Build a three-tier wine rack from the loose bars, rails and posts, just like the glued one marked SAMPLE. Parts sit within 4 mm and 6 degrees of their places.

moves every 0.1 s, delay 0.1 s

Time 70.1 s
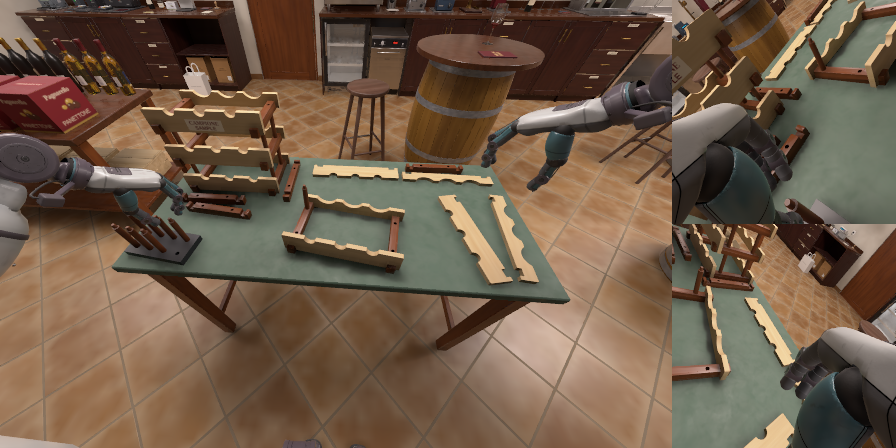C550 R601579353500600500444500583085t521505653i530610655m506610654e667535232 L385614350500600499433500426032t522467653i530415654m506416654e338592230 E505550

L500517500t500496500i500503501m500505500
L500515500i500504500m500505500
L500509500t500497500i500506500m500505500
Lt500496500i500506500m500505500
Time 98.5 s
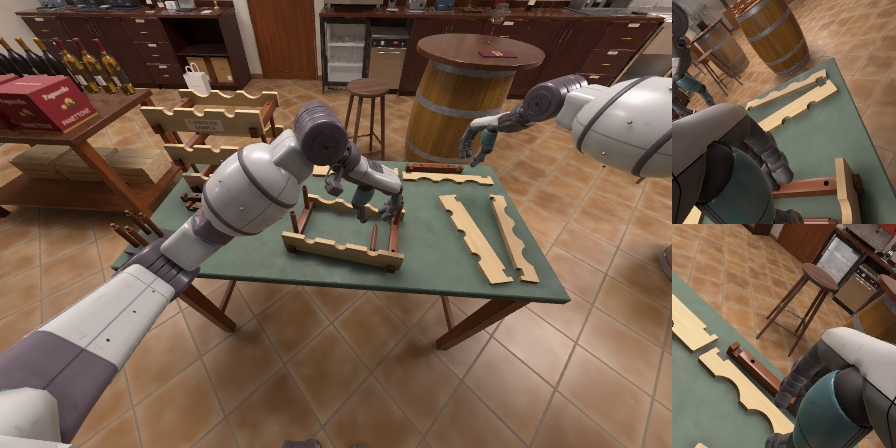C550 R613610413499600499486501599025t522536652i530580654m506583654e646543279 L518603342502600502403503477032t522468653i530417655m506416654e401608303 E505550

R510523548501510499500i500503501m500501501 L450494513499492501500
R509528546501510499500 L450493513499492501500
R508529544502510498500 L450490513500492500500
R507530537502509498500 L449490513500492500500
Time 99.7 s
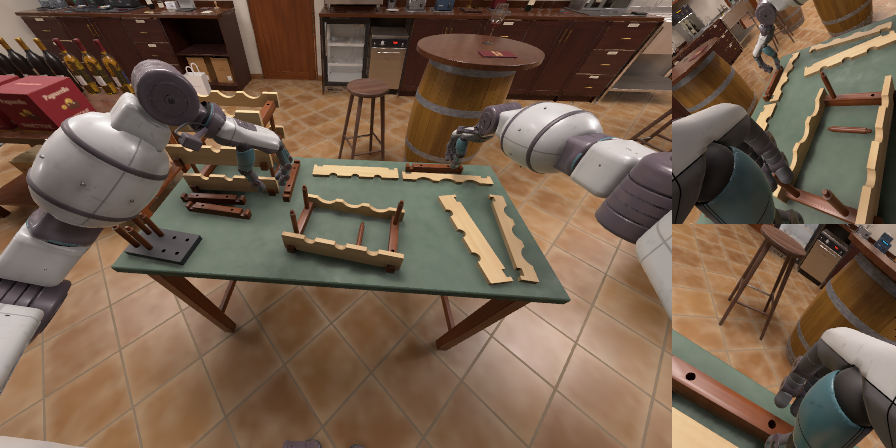C550 R619633441500600499507501600030t521532653i530583655m506584655e618556304 L451588360501600500417501444032t522468653i530417655m506416654e359592281 E505550

L451486513500492501500
L451486513500492501500
L451486512499493501500
L454487511499493501500
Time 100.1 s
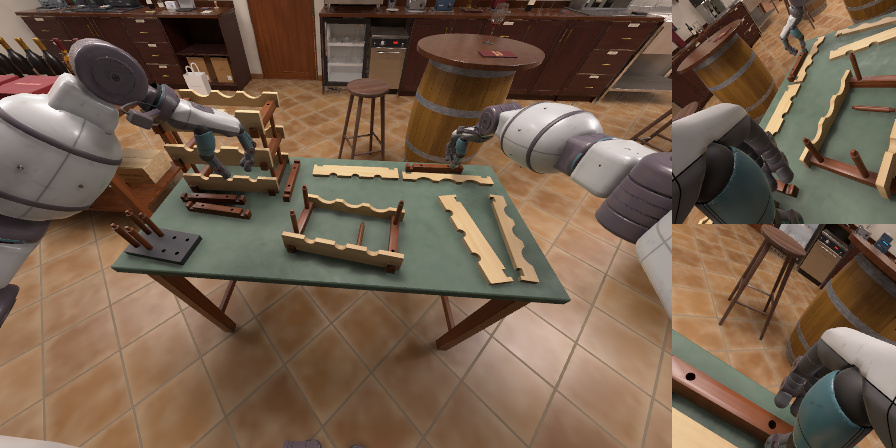C550 R619633441500600499507501600030t521532653i530583655m506584655e618556304 L433583365500600500423500436032t522468653i530417655m506416654e350584274 E505550

L460489510500494500500
L470492508500495500500
L479494506500497501500
L490497503500498501500
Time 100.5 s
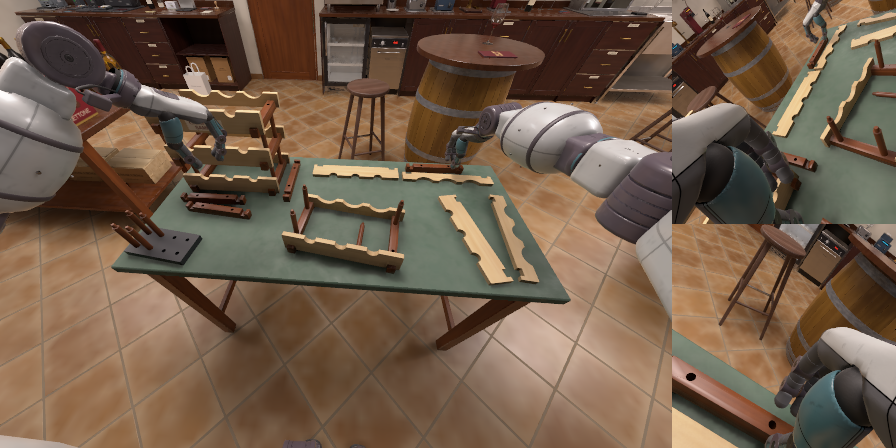C550 R619633441500600499507501600030t521532653i530583655m506584655e618556304 L418579369500600499428500431032t522468653i530417655m506416654e346580271 E505550

L497499501
hold
hold
R500505501
R500510501
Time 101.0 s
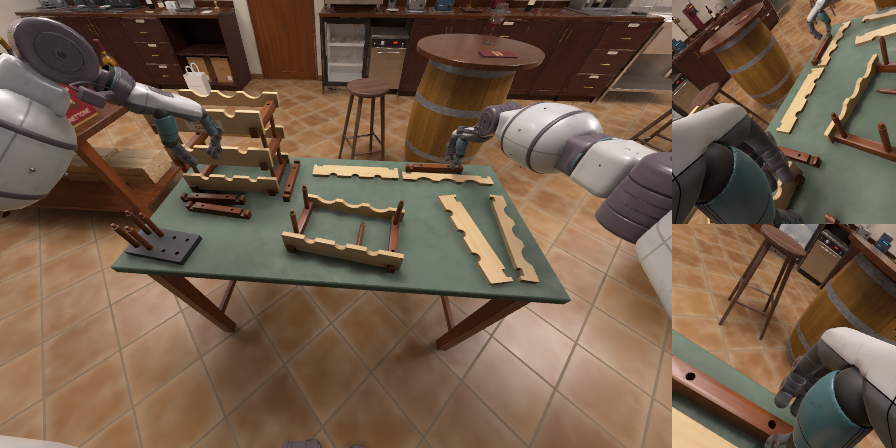C550 R619633441500600499507501600030t521532653i530583655m506584655e618556304 L418579369500600499429499430032t522468653i530417655m506416654e345579270 E505550

R500514501
R501513501
R501513500
R500511499
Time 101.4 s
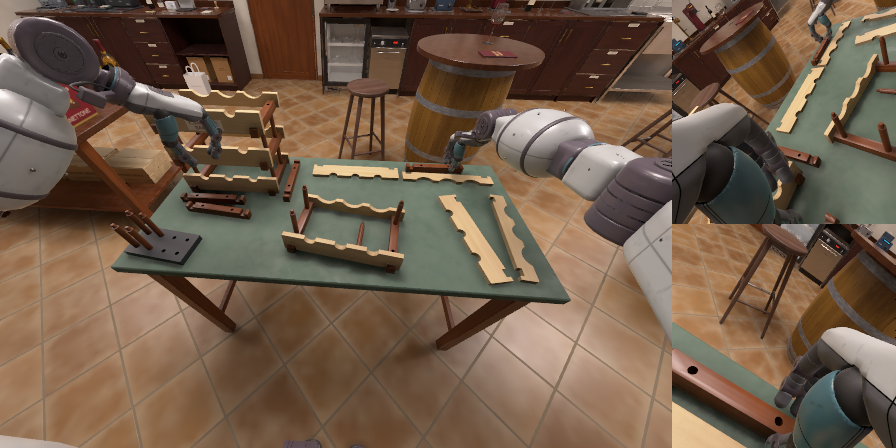C550 R619639441500600499507501600030t521532653i530583655m506584655e616560305 L418579369500600499429499430032t522468653i530417655m506416654e345579270 E505550

R499507500
hold
R500500500
hold
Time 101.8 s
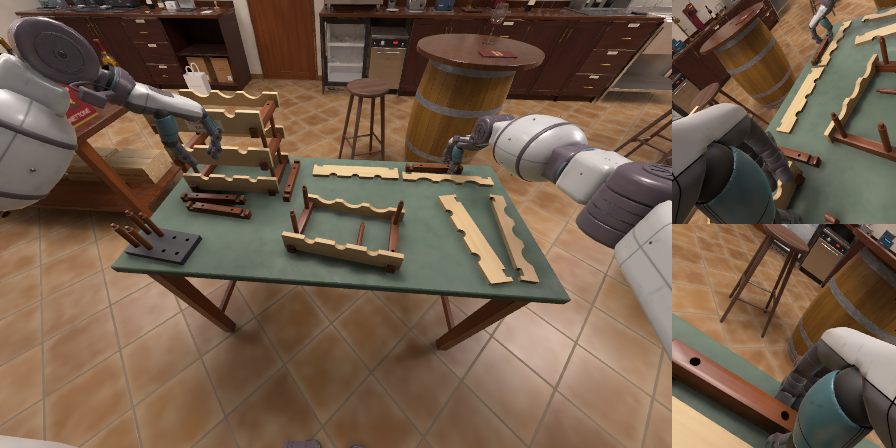C550 R619641441500600499507501600030t521533653i530583655m506584655e615561305 L418579369500600499429499430032t522468653i530417655m506416654e345579270 E505550

Rt500502500i500497500m500498500
Rt500506500i500494500m500494500
Ri500494500
Rt500505500i500494500m500494500
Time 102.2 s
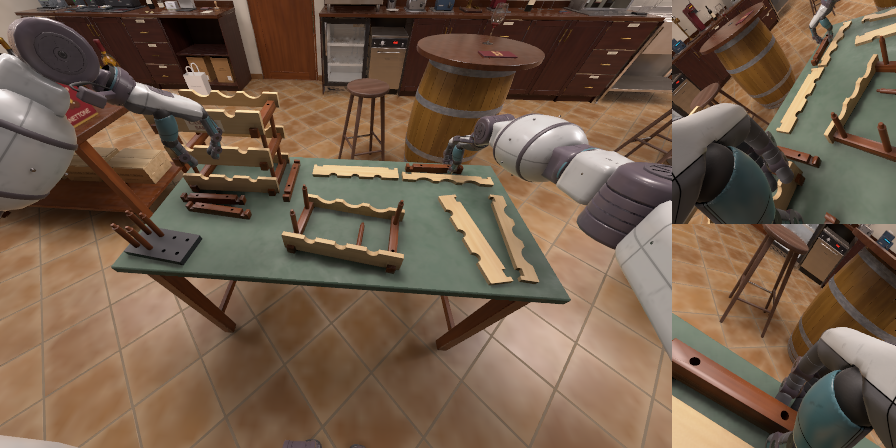C550 R619641441500600499507501600022t521536653i530579655m506579655e615561305 L418579369500600499428499430032t522468653i530417655m506416654e345579270 E505550

Rt500499500i500499500m500497500
Rt501510497i500492497m500497498
Rt502521493i500486495m500494497
Rt503530490i500482493m500492496
Rt503528490
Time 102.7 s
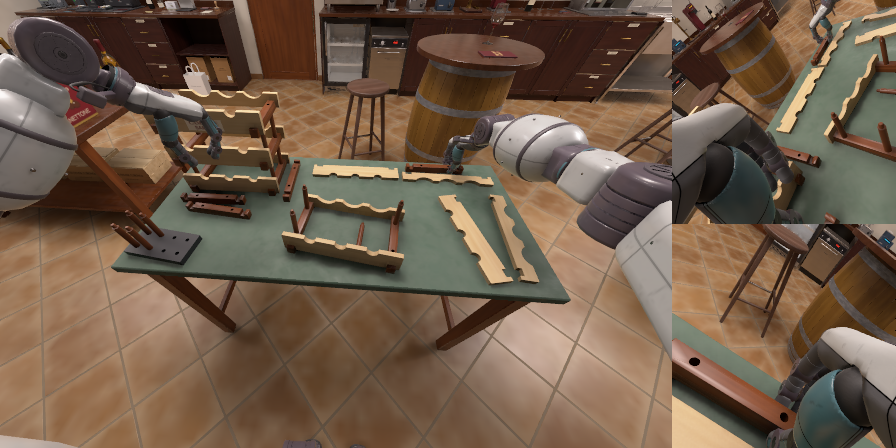C550 R619641441500600499507501600018t522538653i530576655m506577654e615561305 L418579369500600499428499430032t522468653i530417655m506416654e345579270 E505550

Ri499482493m501491496
hold
hold
Le498496499
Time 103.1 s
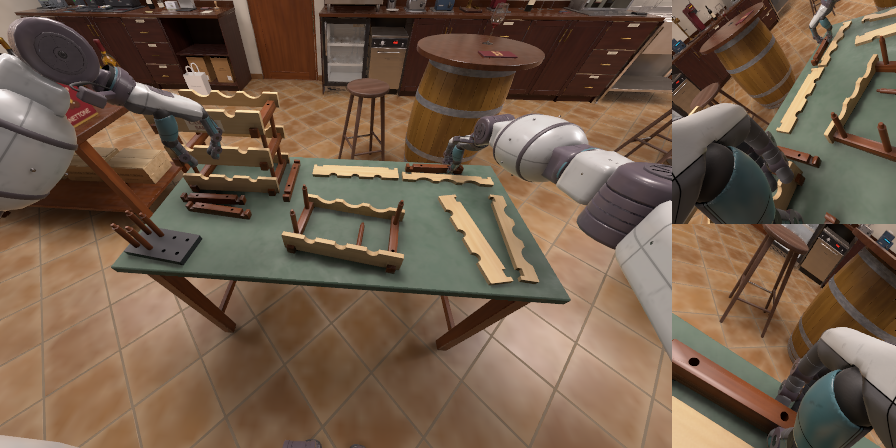C550 R619641441500600499507501600018t522538653i530576654m506577654e615561305 L418579369500600499428499430032t522468653i530417655m506416654e345579270 E505550

Le492485495
L500499500e487475493
Le486473492
Le487474492
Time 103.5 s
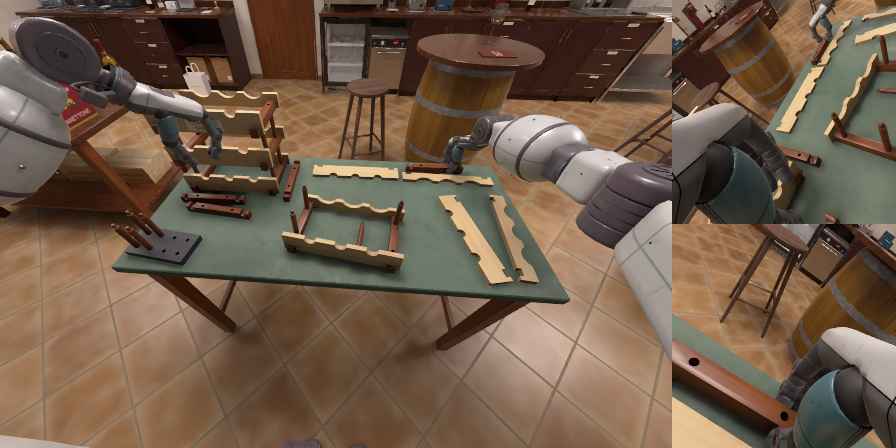C550 R619641441500600499507501600018t522538653i530576654m506577654e615561305 L418579369499600499429499430032t522468653i530417655m506416654e341571268 E505550

Le489475492
Le491475494
Le492477494
L500500500e492480493
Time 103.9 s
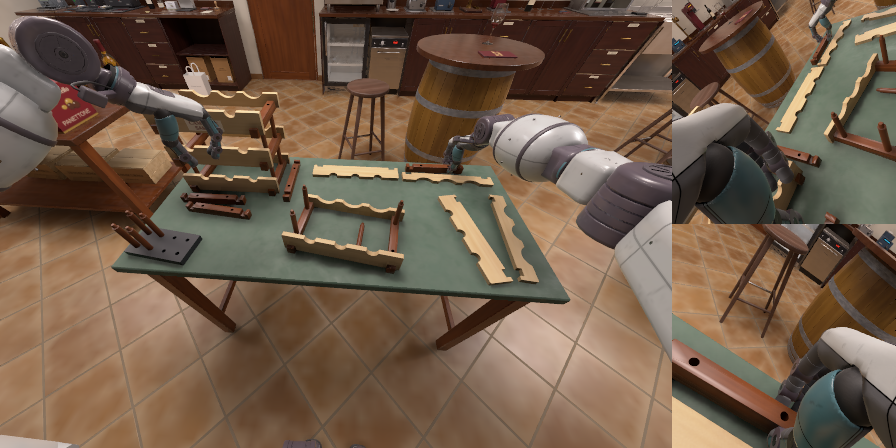C550 R619641441500600499507501600018t522538653i530576654m506577654e615561305 L418579369499600499429499430032t522468653i530417655m506416654e337561266 E505550

Le494481495
Le495482496
Le496482497
Le496484496
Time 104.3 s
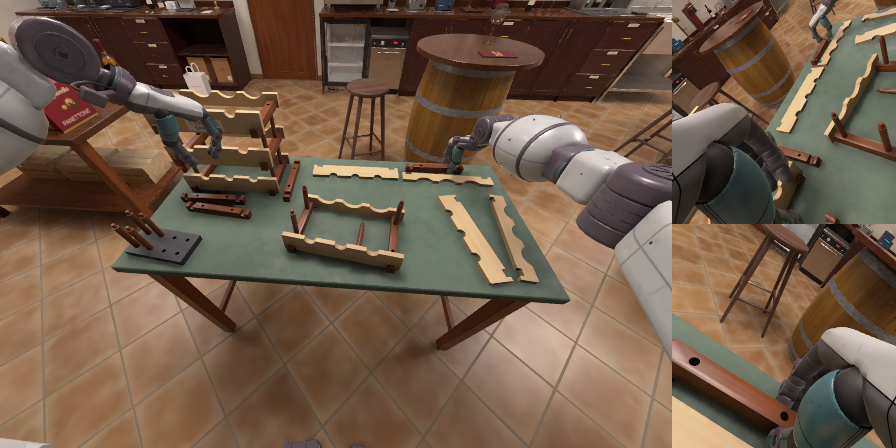C550 R619641441500600499507501600018t522538653i530576654m506577654e615561305 L418579369500600499429499430032t522468653i530417655m506416654e335553264 E505550

Le497485497
Le497485497
Le497486497
L500499500501501500500e497487496
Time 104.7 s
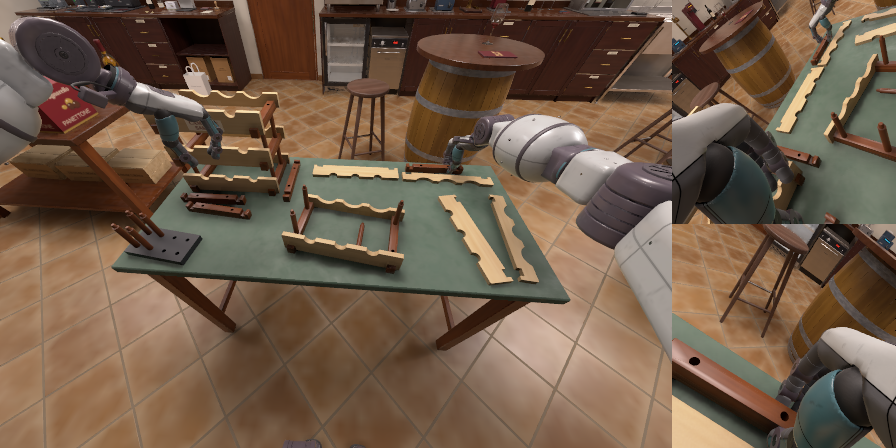C550 R619641441500600499507501600018t522538653i530576654m506577654e615561305 L418579369500600499429499430032t522468653i530417655m506416654e334546263 E505550

Le499488499
Le498488497
Le498489497
Le498489497
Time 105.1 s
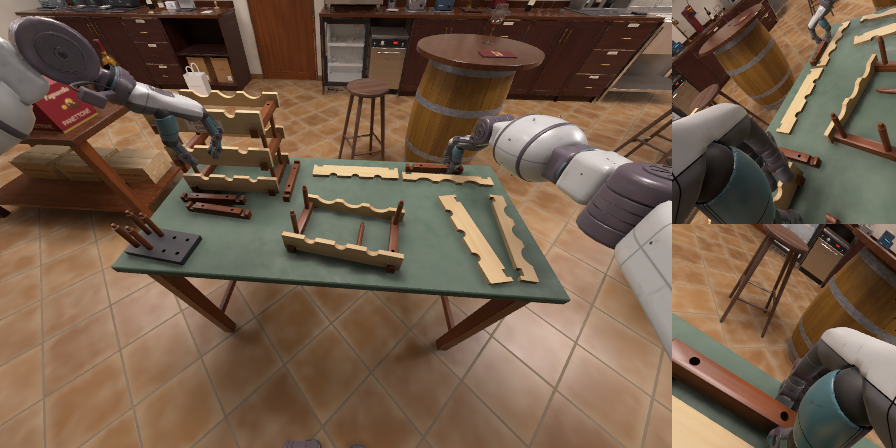C550 R619641441500600499507501600018t522538653i530576654m506577654e615561305 L418579369500600499428499430032t522468653i530417655m506416654e333542262 E505550

Le500490500
Le500490500
Le500489500
Le500490500
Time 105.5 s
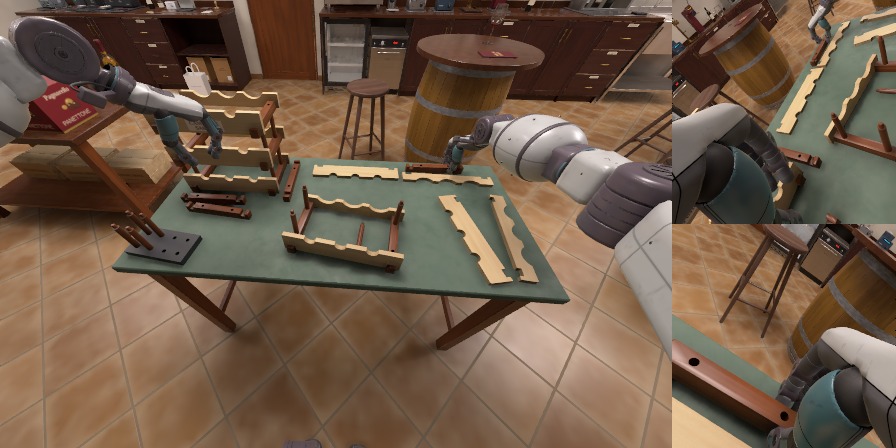C550 R619641441500600499507501600018t522538653i530576654m506577654e615561305 L418579369500600499428499431032t522468653i530417655m506416654e333537262 E505550

Le499490498
Le499490498
hold
L500500500e500491500
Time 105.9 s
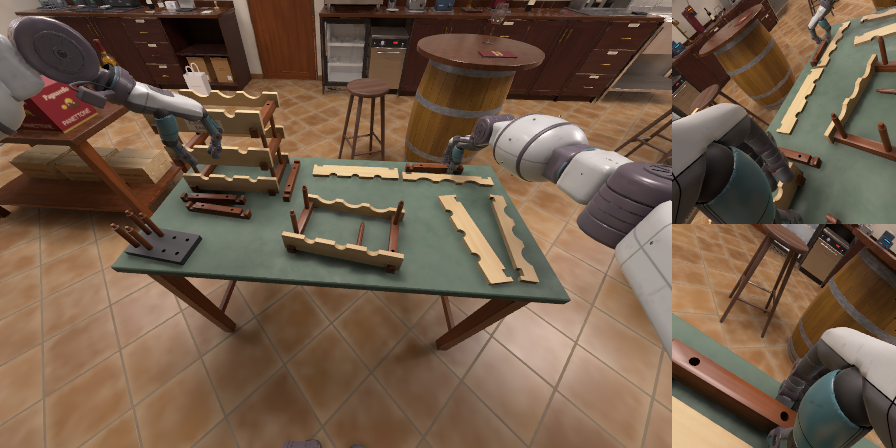C550 R619641441500600499507501600018t522538653i530576654m506577654e615561305 L418579369500600499428499430032t522468653i530417655m506416654e333533261 E505550

Le500488500
Le500488500
Re500501500 Le500490499
Re502500500 Le500490499
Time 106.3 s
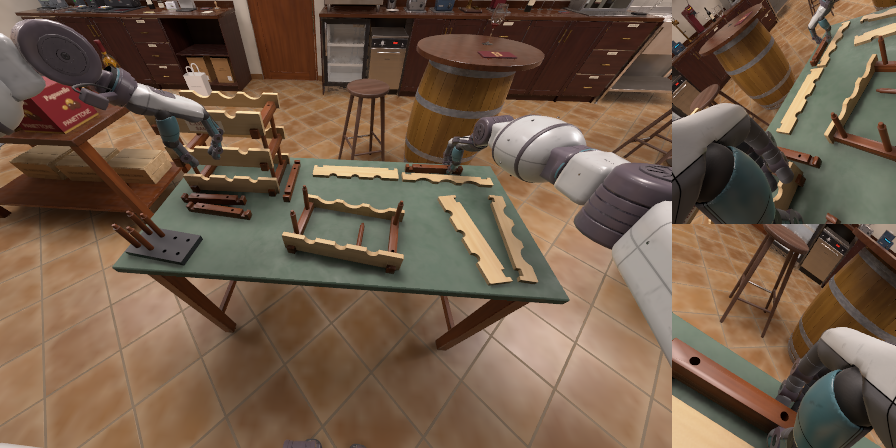C550 R619642442500600499507501600018t522538653i530576654m506577654e615561306 L418580369500600499428499430032t522468653i530417655m506416654e333529261 E505550

Le501490499
hold
hold
hold
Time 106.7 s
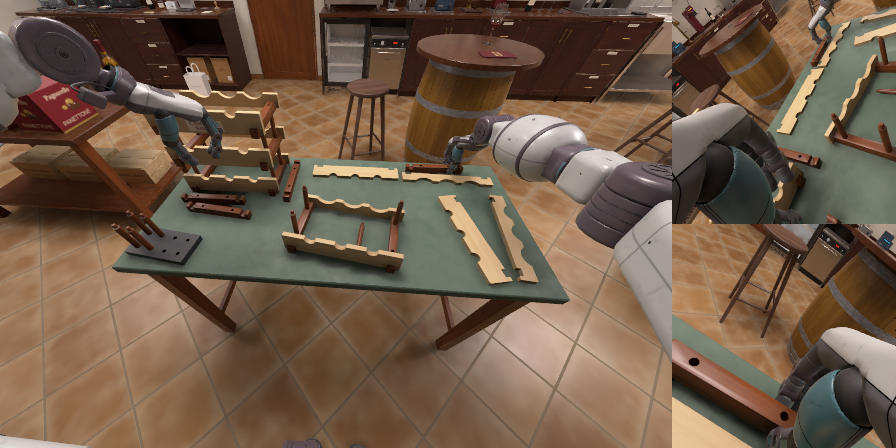C550 R619642442500600499507501600018t522538653i530576654m506577654e615561306 L418580369500600499428499430032t522468653i530417655m506416654e333527261 E505550

hold
hold
R500498500 L501499500500499500500
R500490500 L505493501500497500500t500503500i500496500m500497501
R499481499 L509486502501493500500t500507500i500493500m500493501e503491503
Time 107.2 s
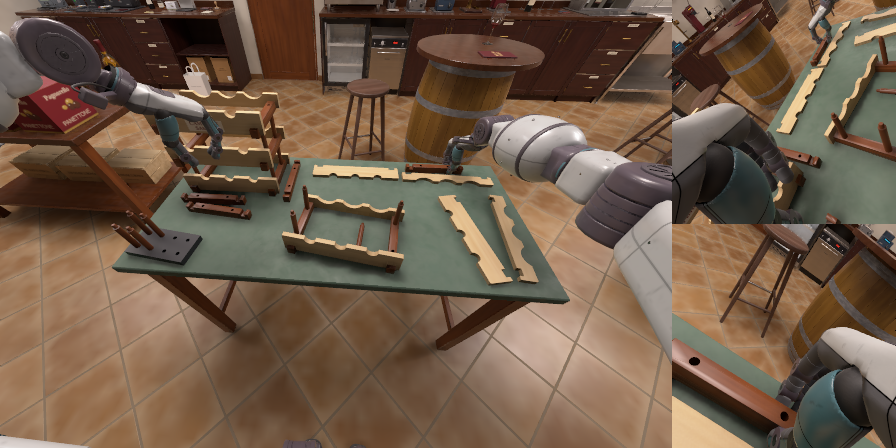C550 R619641441500600499507501600018t522538653i530576654m506577654e615560305 L418579369500600499429499430032t522468653i530417655m506416654e333526261 E505550

R494471493500497500500 L515477504502489501500i500493500m500493500
R488465485500492500500 L519470505503486501500i500495500
R481461478501488500500e532478479 L523465506503484501500
R475466471500485501500e531480478 L523464507503482501500
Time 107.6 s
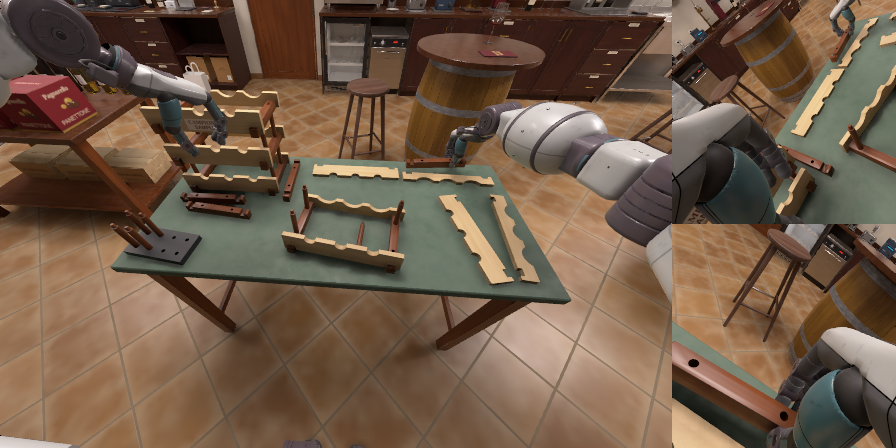C550 R615627438501600500500500600018t522538653i530577654m506577654e626552299 L425568371499600502442501418046t522475653i530409655m506409654e335519265 E505550

R471469467499483501500 L523465509503481501500t500501500
R469472465499482501500 L522470510503481501500
R468475465499481501500 L521475510503482501500
R468477465499481502500 L520480511503482501500
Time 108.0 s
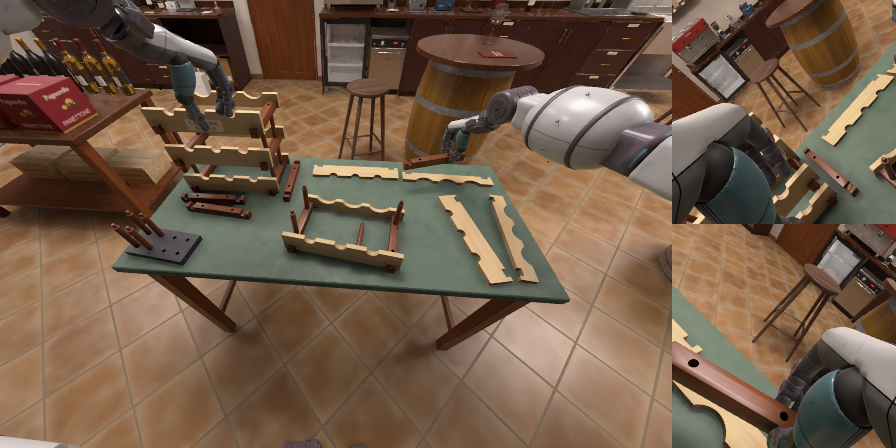C550 R601614422502600501472499596018t522538653i530576654m506577654e637547289 L435554376496600506470504405047t522476653i530408655m506408654e341511274 E505550

R468479465498481502500e515494484 L519485512503482501500e521476524
R468481465498481501500e512493487 L518490512503481502500
R468482465499481501500e511495487 L517493513503481502500
R468483465499481501500e509497489 L517496514503482501500
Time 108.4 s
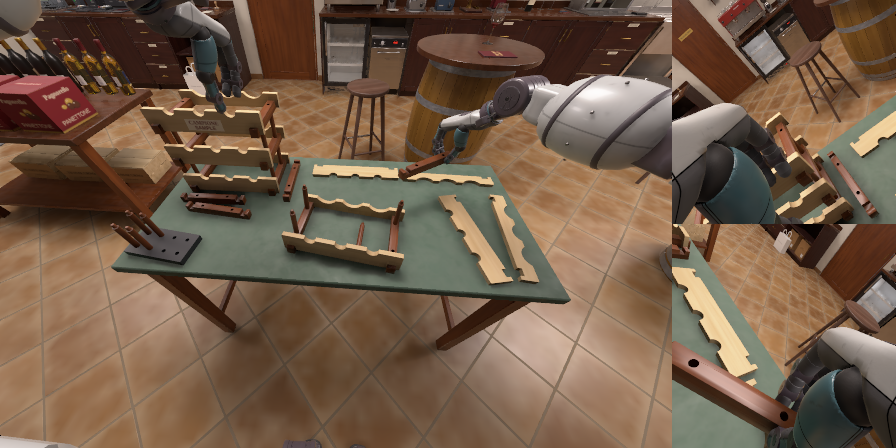C550 R589606409501600501449500586018t522538653i530576654m506577654e644545282 L442549380493599508495507400047t522476653i530408655m506408654e351501284 E505550

R468484465498480501500e507497491 L516499514502482501500
R467486465498480501500 L514501514502481502500
R467488466499481501500 L513503516503481502500
R468490465499481501500 L513504516503482502500
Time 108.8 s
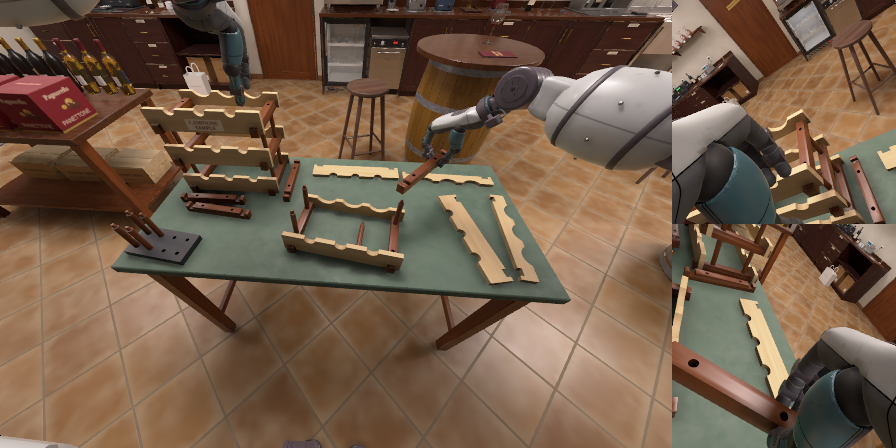C550 R573599392501600501425500566018t522538653i530576654m506577654e646544278 L449548387489599509525512404047t522476653i530408655m506408654e363495295 E505550

R468491465499481501500 L512506517503482502500
R468494465498481501500e500500500 L511507517503481502500e535489526
R468497465498481501500e499500501 L510509518502481502500e536491525
R469501466499482501500e498503502 L510509519502481502500e536495525
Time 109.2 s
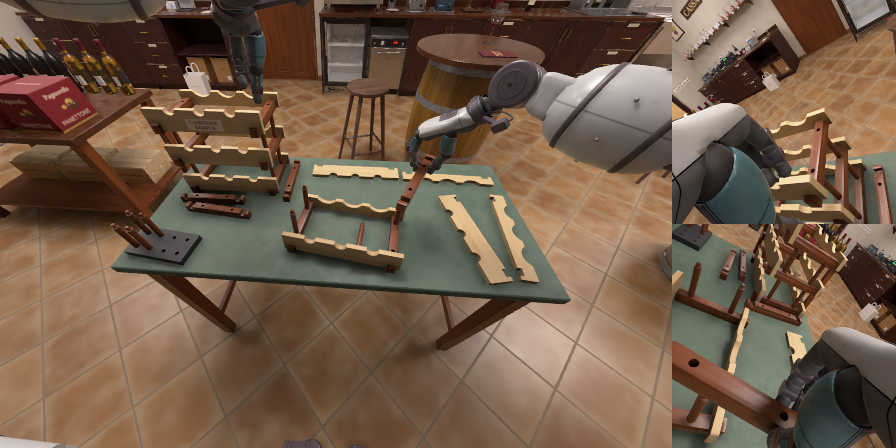C550 R559597378501600501410500543018t522538653i530577654m506577654e647544277 L453550395484598510551516415047t522476653i530408655m506408654e377491306 E505550

R472510470499484501500e497507503 L509511519502481502500e536500525
R476517475499486501500 L508511520503482501500e536500523
R485521484498491501500 L506513521503482501500
R494518494499496501500 L505514521503481502500
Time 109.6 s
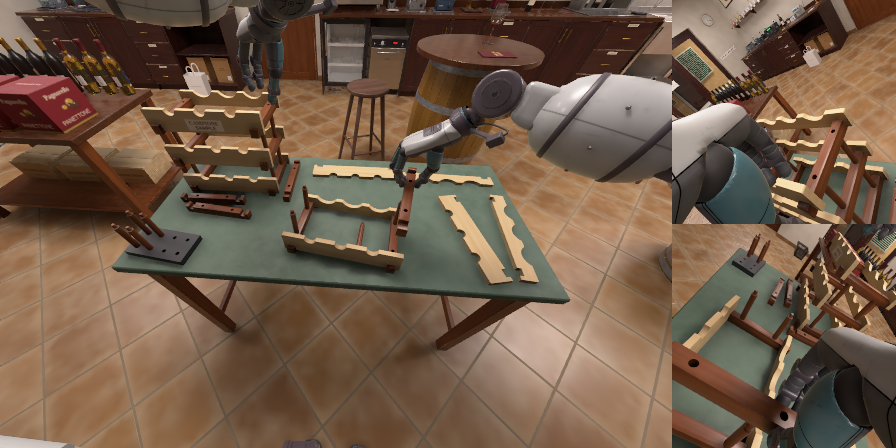C550 R550602368500600501403500525018t522538653i530576654m506577654e646548278 L456555402481598508569520431047t522476653i530408655m506408654e392492316 E505550

R498512499 L504516522503481502500
L504518523503482502500
L503520523502482502500e538514520
L502523523502482502500e541510517
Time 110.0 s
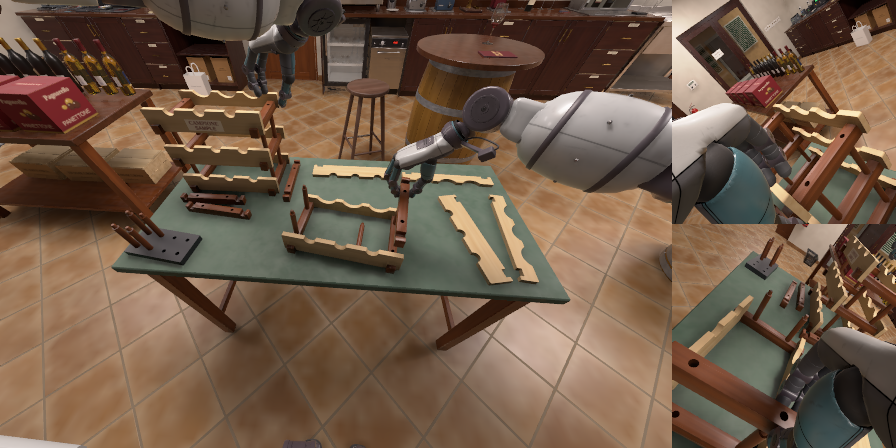C550 R549606367500600501403500524018t522538653i530576654m506577654e646549278 L458561412477597506585523453047t522476653i530408655m506408654e408497325 E505550

L501527524503481501500e544510516
L500533524503482502500e542521517
L499541523503484502500e537532517
R500500500 L498549520503486501500e532538516
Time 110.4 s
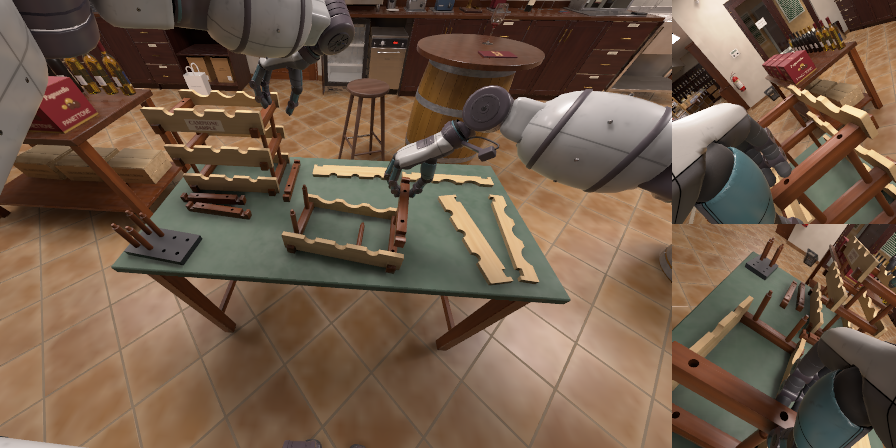C550 R549606367500600501403499524018t522538653i530576654m506577654e646549278 L458576423473596502595527482047t522476653i530408655m506408654e425506332 E505550

L498554514502490501500e525539512
L499554507502495501500e514536508
Rm500492497 L498555502e508533507
L498557500m500498501e504532504
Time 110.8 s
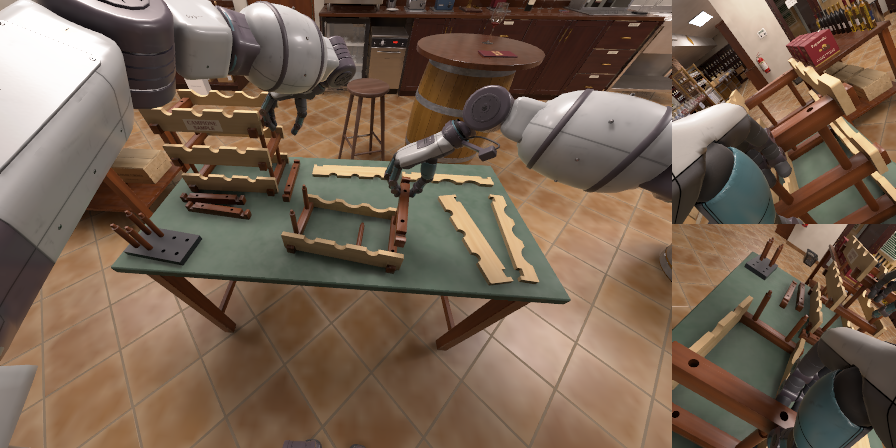C550 R549606367500600501403499524018t522538653i530576654m506577654e646549278 L458596427472596501596528492047t522476653i530408655m506410654e434522336 E505550

L498557500e504533504
L498554501500500499500e504535502
L500551500
L500545500
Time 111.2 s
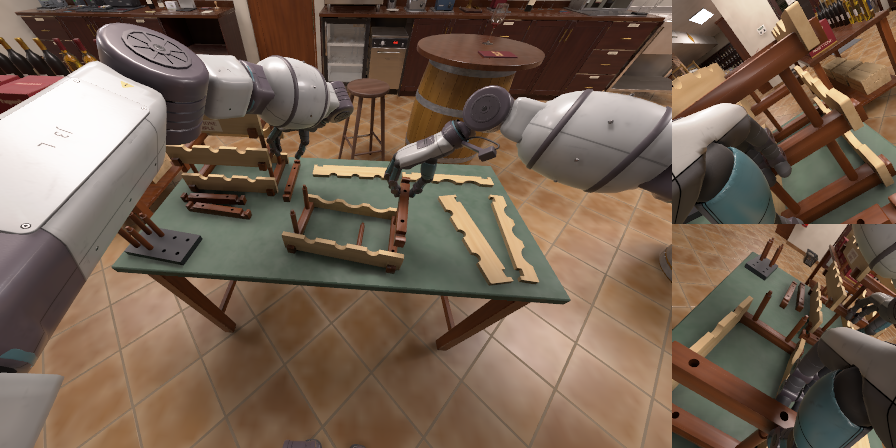C550 R549606367500600500403500524018t522538653i530577654m506577654e646549278 L457622427472596501596528492047t522476653i530408655m506408655e437537337 E505550

L501534500
L499525499
L498513500
hold
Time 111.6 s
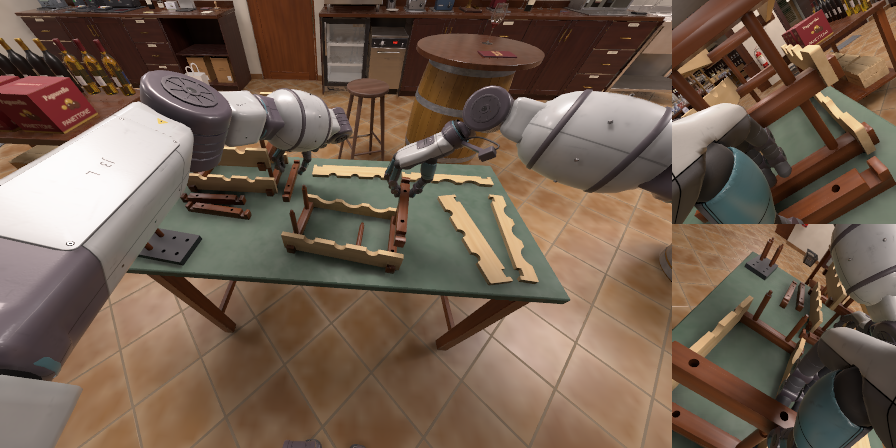C550 R549606367500600501403499524018t522538653i530577654m506577654e646549278 L457633427471596501596529492047t522476653i530408655m506409655e439545337 E505550

hold
hold
hold
hold
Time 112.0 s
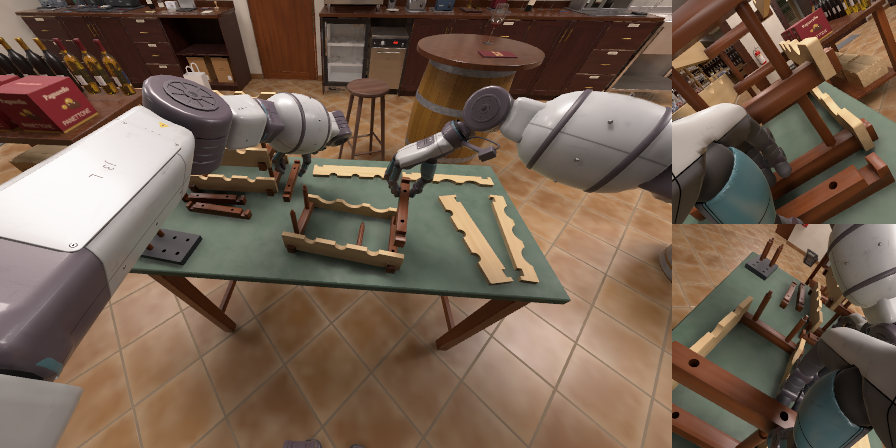C550 R549606367500600500403499524018t522538653i530577654m506577654e646549278 L457633427472596501596528492047t522476653i530408655m506409655e439545337 E505550

Lm499499499
L500499500
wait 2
R500501500499499500500
R500503500498499500500 Lm500498501
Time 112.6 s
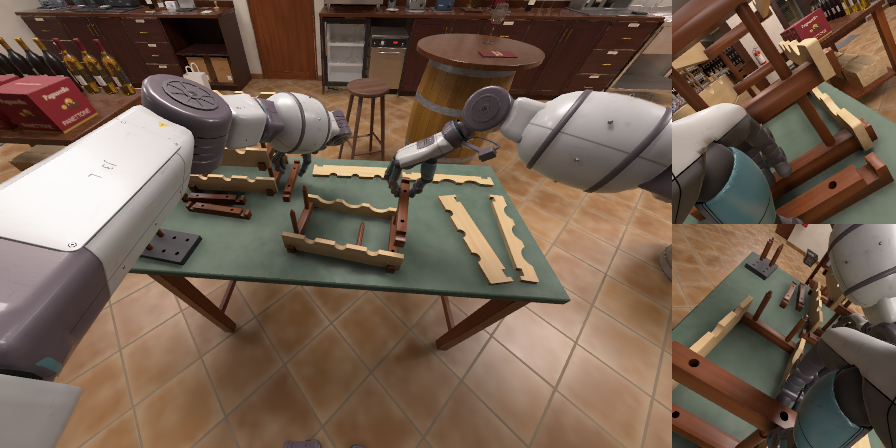C550 R549606367500600500403500523018t522538653i530577654m506577654e646549278 L457633427472596501596528492047t522476653i530408655m505409654e439545337 E505550

R500504501497499501500
R501504501497499501500
R500506500 Lm501498500
R500508500
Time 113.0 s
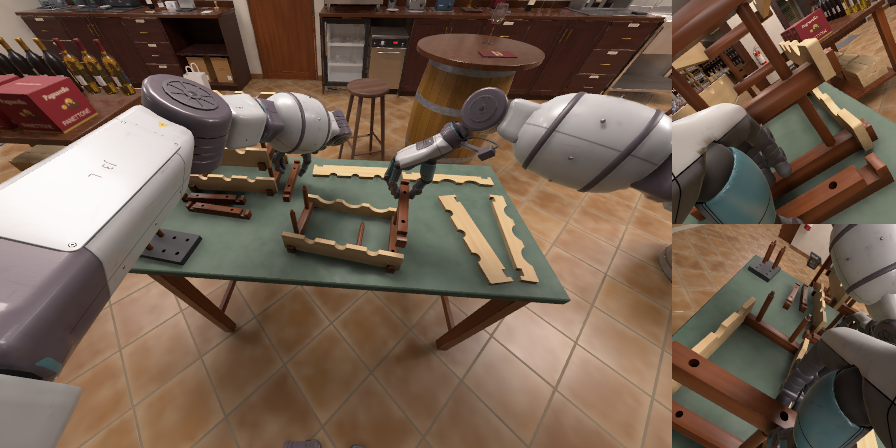C550 R549609367499600497402499522018t522538653i530577654m506577654e645551279 L457633427472596501596528492047t522476653i530408655m506408655e439545337 E505550

R500510500
R501510500
hold
R500502500
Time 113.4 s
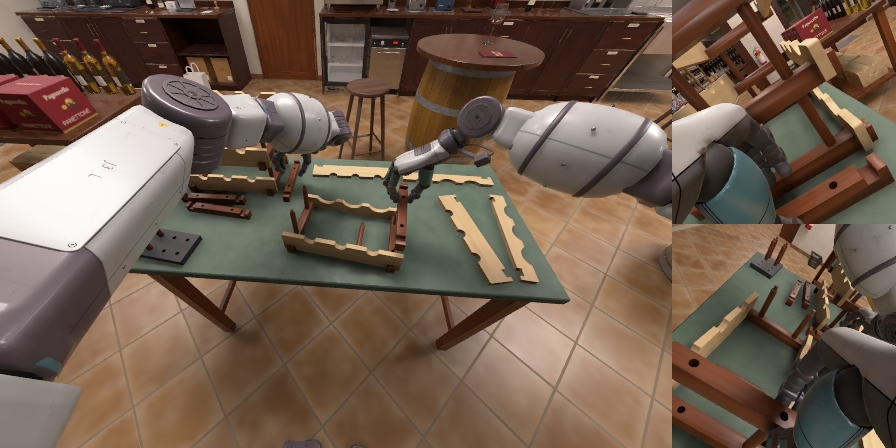C550 R549612367499600497402499522018t522538653i530577654m506577654e644553279 L457633427472596502596528492047t522476653i530408655m506408654e439545337 E505550

hold
hold
R500497500
R500492500
R500489500 Lm500498500
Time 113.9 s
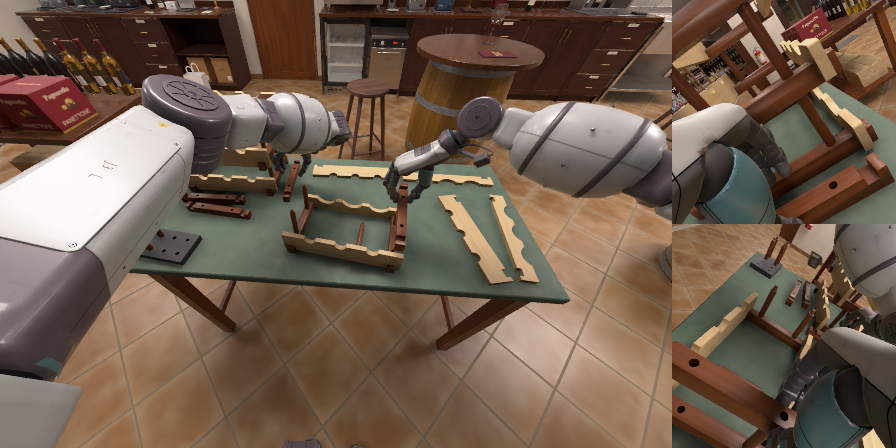C550 R549610367499600497402499522018t522538653i530577654m506577654e644552279 L457633427472596502596528492047t522476653i530408655m506408654e439545337 E505550

R500488499e500492502
R500489500
R500490500t502527490
R500494500 Lm499498500
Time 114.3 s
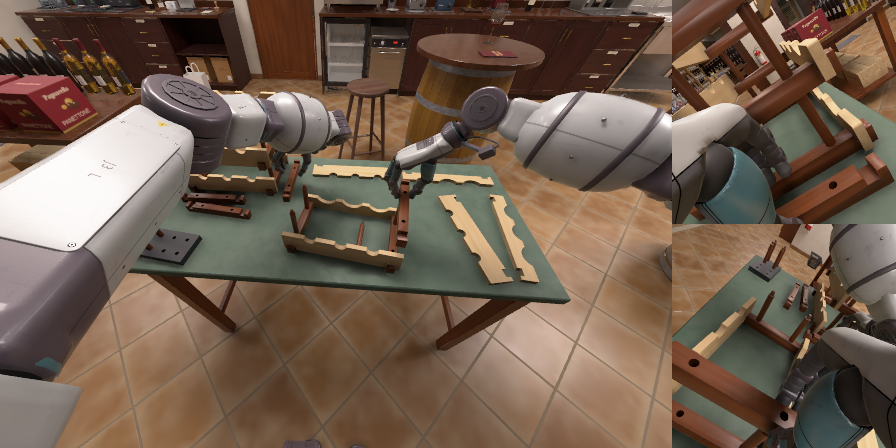C550 R550606367499600497402499522018t522538653i530577654m506577654e645549279 L457633427472596502596528492047t522476653i530408655m506408654e439544337 E505550

hold
R499499500
hold
Lm500498501
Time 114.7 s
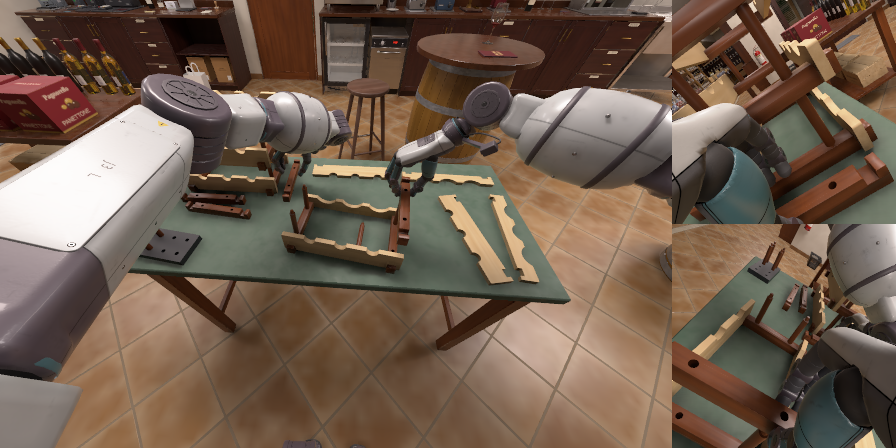C550 R549605367499600497402499522018t521539653i530577654m506577654e645549279 L457633427472596501596528492047t522476653i530408655m505408655e439544337 E505550

hold
L499502499t500496500i500503500m500503500
L499507499t500495500i500505500m500506500
L499512499t500495500
L500514500t500496500i500505500m500506500e505505499
L500513500t500496500i500505500m500506500
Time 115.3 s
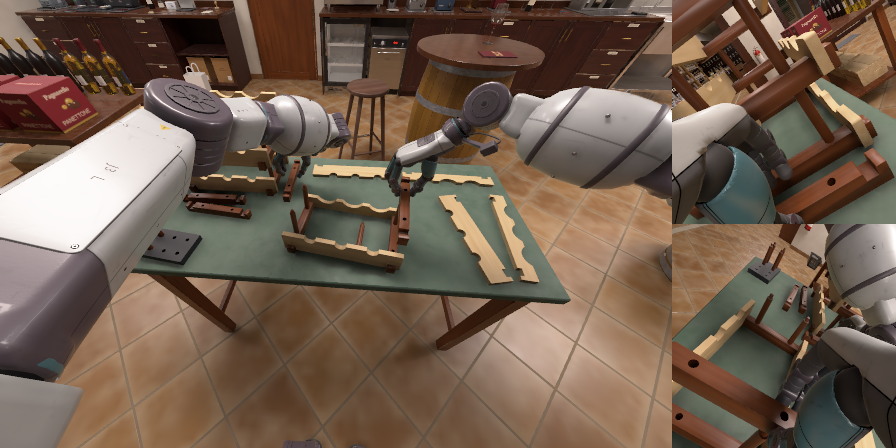C550 R549605367499600497402499522018t521539653i530577654m506577654e645549280 L457636427472596501596528492038t522471653i530413655m506413655e440547337 E505550

L501512500t499496500i500505500m500506500
L500509500t499496500i500505500m500506500
L500504500t500495500i500505500m500506500
Lt500496500i500505500m500501499
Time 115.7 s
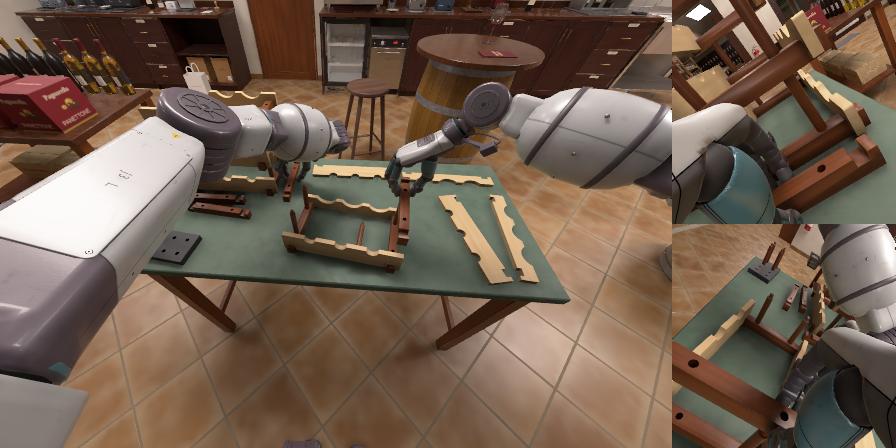C550 R549605367499600497402499522018t521539653i530577654m506577654e645549280 L457641427472596501596528492026t521466653i530419655m506421655e441549337 E505550

Lt500501500i500505500
Lt500496499i500502499m500503499
Lt501487497i500507498m500507499
Lt502478494i499512496m501509498
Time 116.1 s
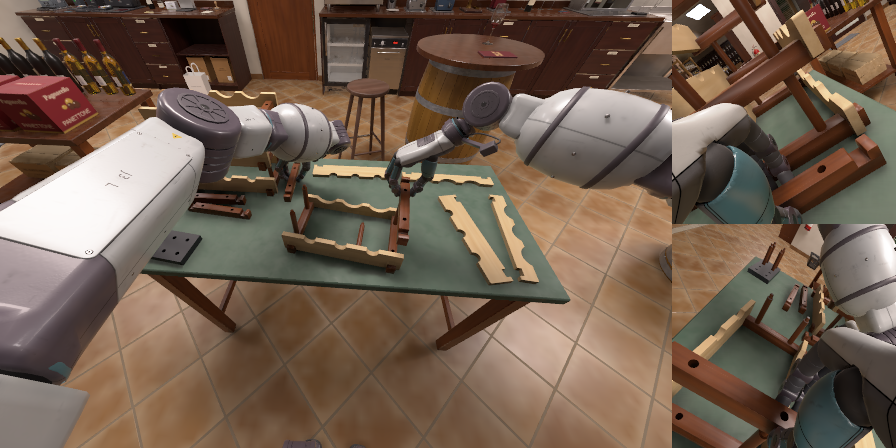C550 R549605367499600497402499522018t521539653i530577654m506577654e645549280 L457641427472596501596528492022t521465653i530422655m505422654e441549337 E505550

Lt502476493i499514496m501509497
Li499515495m501510496
hold
L500501500t502476492e507491501
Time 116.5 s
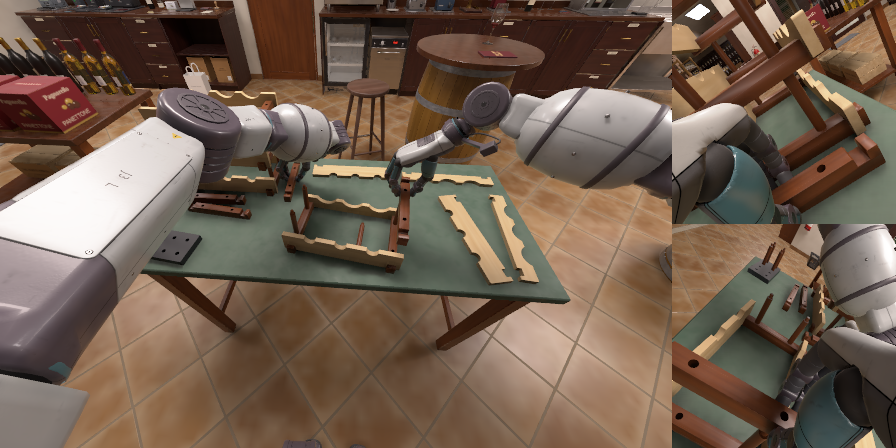C550 R549605367499600497402499522018t521539653i530577654m506577654e645549280 L457641427472596501596528492019t521463653i529424654m506424655e441549337 E505550

Le512486502
Le512486501
L501501500e511488500
Le511489500
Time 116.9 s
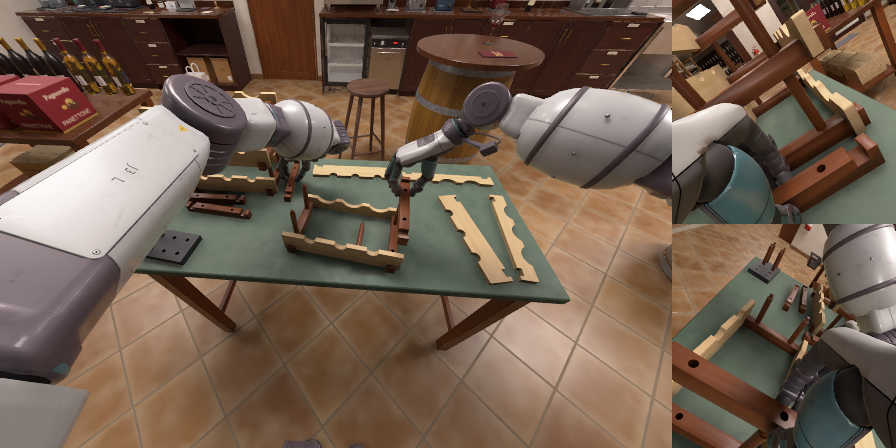C550 R549605367499600497402499522018t521539653i530577654m506577654e645549280 L457641427472596502596528492019t521463653i529423654m506424655e446543337 E505550

hold
hold
hold
R501491500 L500491500e493496499
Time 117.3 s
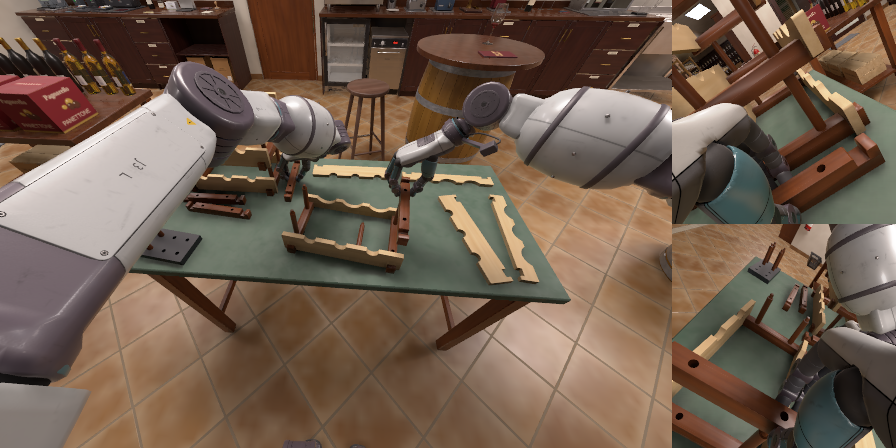C550 R549605367499600497402499522018t521539653i530577654m506577654e645549280 L457641427472596501596528492019t521463653i529423654m506424655e448541337 E505550

R503482499500501500500 L500480500e487493500
R510474497500504500500 L501466499e479490500
R520472493500508500500 L505458496e476490499
R532476491500513499500 L512452492500501500500
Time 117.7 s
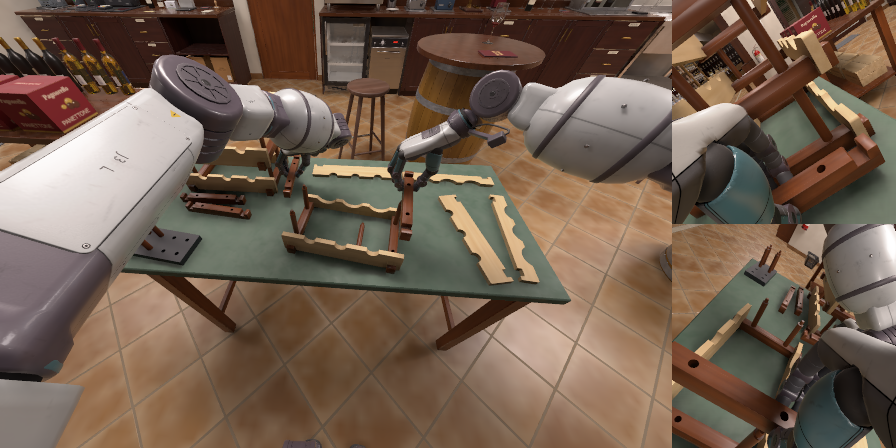C550 R552597366499600497403499526018t521539653i530577654m506577654e648545275 L458631426472596501596528492019t521463653i529423654m506424655e440538337 E505550

R539482489500516499500 L520452487500502500500
R542490488500517500500 L526455482500502500500
R543493489501518500500e522491459 L528458478500502500500e497466497
R542494489501518499500e520490459 L529463473499502500500e501464496
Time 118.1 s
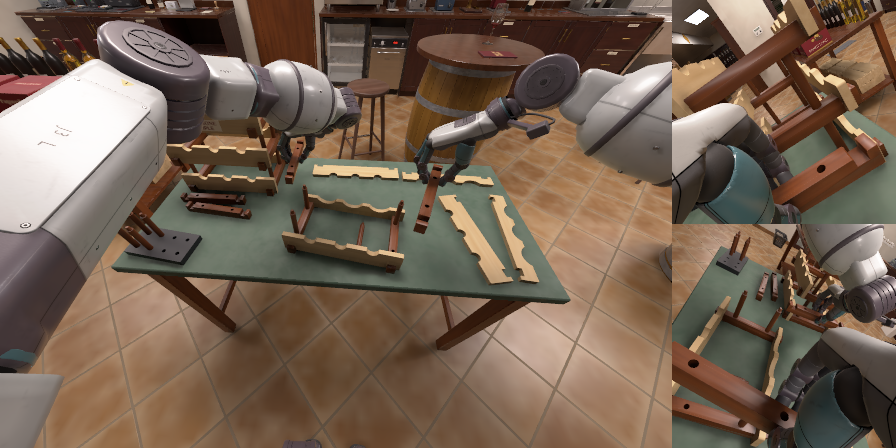C550 R569591362499600498412500548018t521539653i530577654m506577654e658541259 L466611420472596503595528489019t521463653i529423654m506424655e436525336 E505550

R541491488501517499500e517492460 L528468466499503500500e500467497
R541489488500517499500e515494462 L525475459499503499500e492473495
R541485489500517500500e513493463 L521480454499504499500e491470493
R537482490500516500500 L512486450498504500500
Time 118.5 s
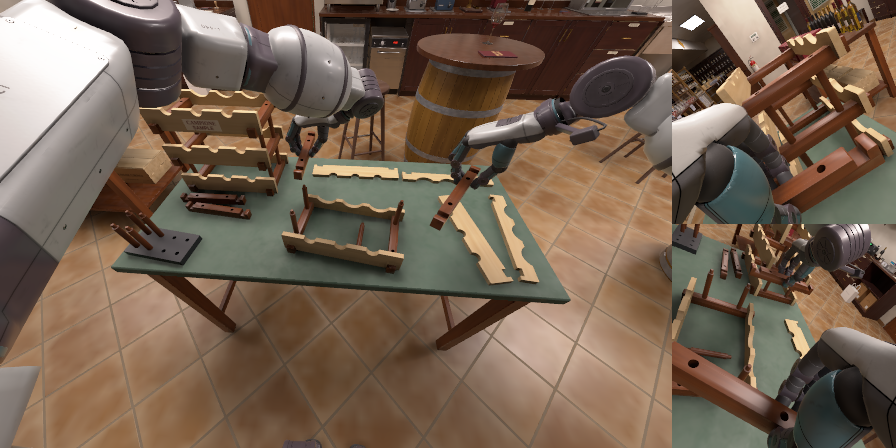C550 R589586356499600499430500572018t521539653i530577654m506577654e664538242 L478598402473596505595527484019t521463653i529423654m506424655e433511334 E505550

R532481491500513499500 L503491447498504500500e482473491
R524484494500510499500 L493499447498503499500e478475490
R516487496500507499500 L486504449499503499500e482470488
R508495497500504499500 L483514456498502500500e484481491
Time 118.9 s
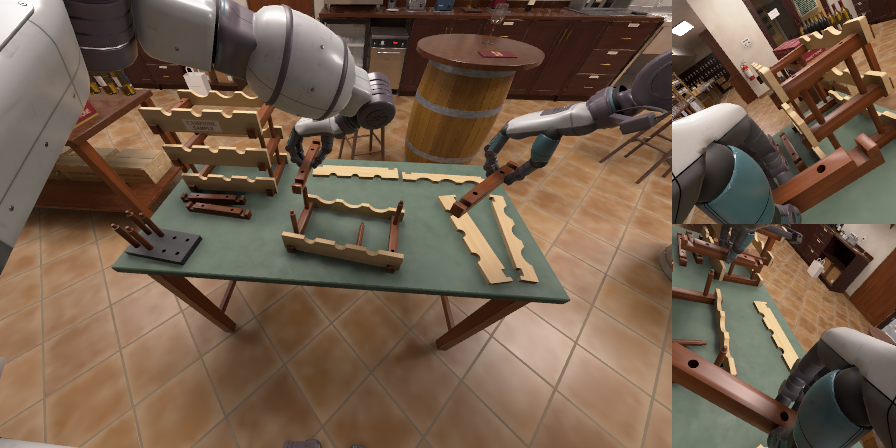C550 R600579353500600500443500582018t521539653i530577654m506577654e667536234 L476597380474596507594527478019t521463653i529423654m506424655e425500330 E505550

L484519466498501500500e486496496
R500500501 L489523480498501500500e492508501
L495521492e499510503
R500500501 L499512498
